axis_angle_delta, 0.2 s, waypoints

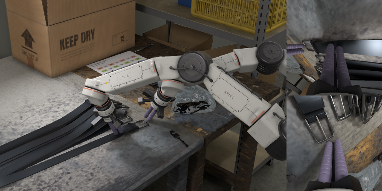R 692 289 16, 48 9 -87, 76 45 47, 10. L 685 456 20, 0 -42 -91, 0 91 -42, 10. Camera -553 1341 1035, 68 -55 -49, -62 -78 2

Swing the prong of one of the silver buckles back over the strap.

right position: 0.0 0.4 0.7; rotation: 0.98 -0.21 0.00 0.2; gripper: 0.9
left position: 0.0 0.0 -0.4; rotation: -0.70 0.72 0.03 0.2; gripper: 1.0
